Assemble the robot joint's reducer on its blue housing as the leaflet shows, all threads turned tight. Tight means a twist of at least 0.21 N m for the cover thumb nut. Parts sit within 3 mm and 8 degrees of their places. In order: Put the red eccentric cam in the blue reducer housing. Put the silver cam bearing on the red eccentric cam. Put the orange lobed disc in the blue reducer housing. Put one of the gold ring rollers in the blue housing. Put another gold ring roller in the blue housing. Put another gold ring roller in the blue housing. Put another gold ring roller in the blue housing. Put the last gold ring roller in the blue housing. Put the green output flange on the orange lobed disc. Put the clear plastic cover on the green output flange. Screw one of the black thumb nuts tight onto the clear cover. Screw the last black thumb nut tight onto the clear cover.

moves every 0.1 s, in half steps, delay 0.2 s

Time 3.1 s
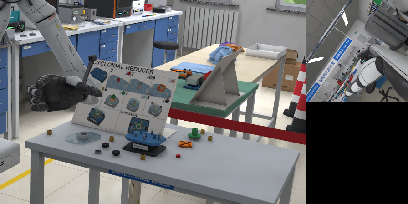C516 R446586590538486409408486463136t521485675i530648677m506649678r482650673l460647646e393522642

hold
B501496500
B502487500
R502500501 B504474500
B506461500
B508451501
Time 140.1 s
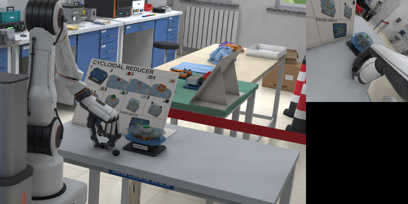C516 R463668710500600500600500494021t521544677i534587678m509585677r486557594l470556584e422542624

R506444500500498500500m500492497r500500496l501501496
R517418499500492500500r500500496
R534404499500484500500i498489497r500501496l500501497
R561418499500470500500r500501496l500500497
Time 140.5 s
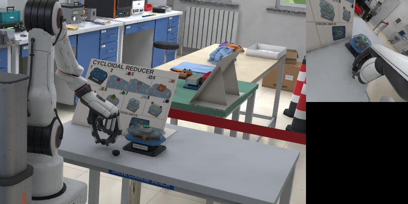C516 R463664709500600500600500494018t521547676i534587678m508585677r486557589l470556579e421541620

R584442497500458500500r500501496l500501497
R597466495500450500500
R601482496502448501500r499501497l500501498
R590490497502456499500
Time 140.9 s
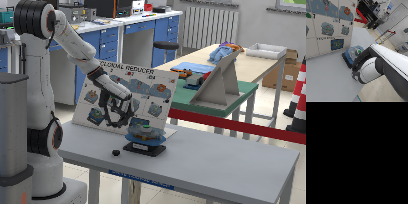C516 R475645709499600499599501516018t521547676i534587678m509585677r486558583l470557575e418542607

R574492496503464497500r499502498l500501499
R564494495503468497500
R564494495503470497500
R561496497503472497500t503517495r500502499
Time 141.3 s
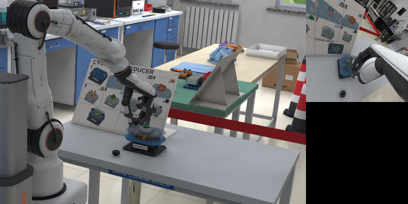C516 R495642709498600498587502549018t521547676i534587678m509585677r486559580l469558573e415542609

R559496498502472499500
R553502496502474499500
R551512496502476499500
R540522497502480499500
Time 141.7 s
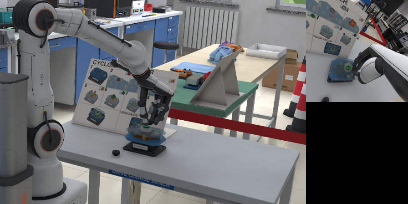C516 R508640708499600499573502568018t521547676i534587678m509585677r486561580l469559573e418542615

R525528499
R509524498502496501500
hold
hold
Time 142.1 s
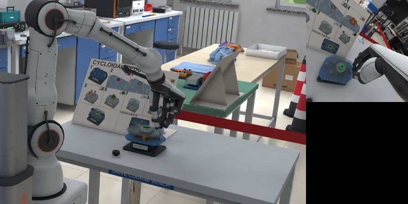C516 R517644708500600499563501578018t522547676i534587678m509585677r486561580l469559573e425542621

R498500499501502498500
hold
hold
hold
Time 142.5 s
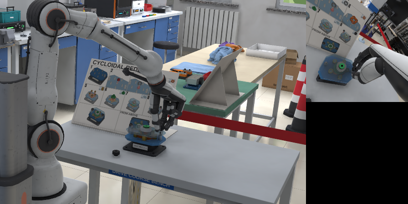C516 R517646708500600500562500578018t522547676i534587678m509585677r486561580l469559573e425542621

R501500498
R499504498
R499510498
R498514499500502500500
R498510499500514500500
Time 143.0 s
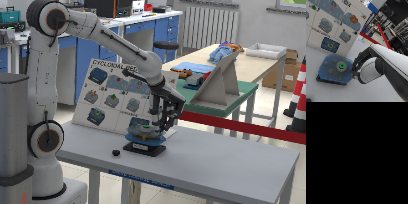C516 R517646708500600500563500578018t522547676i534587678m509585677r486561580l469559573e425542621

R499504498500528500500
R498504499498534499500
R498504499498534499500
R498502499498534499500
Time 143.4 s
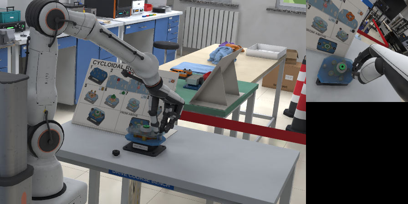C516 R517648708500600500571500571018t521546676i534587678m509585677r486561580l469559573e424541621

R498502499498534499500
R498502499498534499500
R498502499498536499500
R498502499498536499500
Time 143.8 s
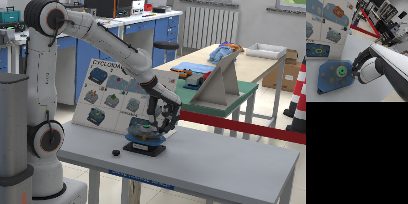C516 R517648708500600500586500550018t521547676i534587678m509585677r486561580l469559573e424541621

R498502499498534499500
R500502500498534499500
R500502500498534499500
R500500500498534499500
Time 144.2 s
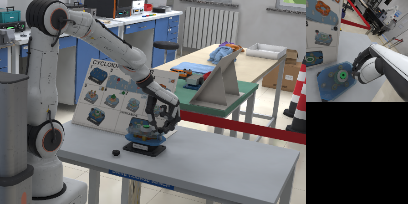C516 R517648708500600500597500526018t521547676i534587678m509585677r486561580l469559573e425542622

R500500500498534499500
R500500500498534499500
R500500500500532500500
R500500500499520502500i498489496m500493497
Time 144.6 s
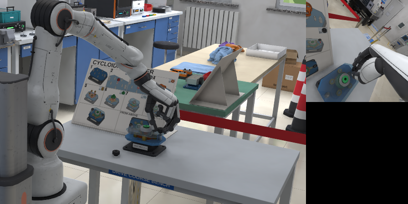C516 R517648708500600500600500497018t520546676i534586678m509585677r486561580l469559573e427542627

hold
hold
hold
hold
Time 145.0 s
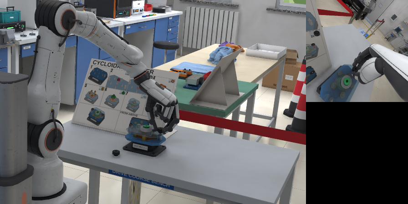C516 R517648708500600500599500485018t520546676i534586678m509585677r486561580l469559573e429543630

R514500496t502509498i499495499m500497499
R526500495t500499500i500499500m500499500
R527498501i500503500m500503500
R521500508t501504499i501505501m500504501
R518502511t502507498i500505500m500504500
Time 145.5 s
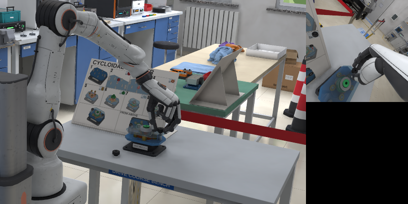C516 R519648708499600500599501485024t519537678i534584677m509583677r486561580l469559573e430543631

R518500511i500504500m500504500
R519498507t504509498i500505500m500506500r500498505l500499502
R520500502t504512498m500505501l501497508
R521500498t502514498r500497510l500499506
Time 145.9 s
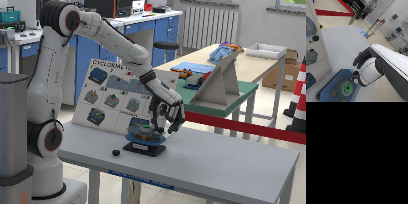C516 R522648711499600500599501485037t520531678i534590678m509588677r486561580l469559573e432544633

R523498494t499515497i499501500l500499503
R522498490t496514497m500501500r500500505l500500502
R516498486t494510497r500500503l500500502
R513498485t493505499r500500503l501500502
